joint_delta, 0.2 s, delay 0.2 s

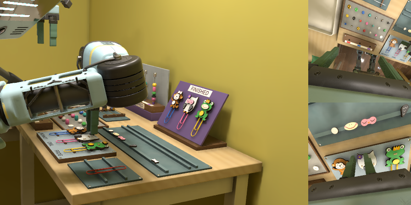R joints 143 33 -91 114 -75 91 -93, 456 -108 28, 1 0 -100, -11 -99 0, 23. L joints 168 38 -84 96 128 -115 68, 425 193 264, 0 0 -100, 0 -100 0, 110. Torso joints 236. Base. Camera -38 -1115 346, 57 80 -20, 82 -57 5

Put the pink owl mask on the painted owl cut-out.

R509506497481507506604500 B500500500
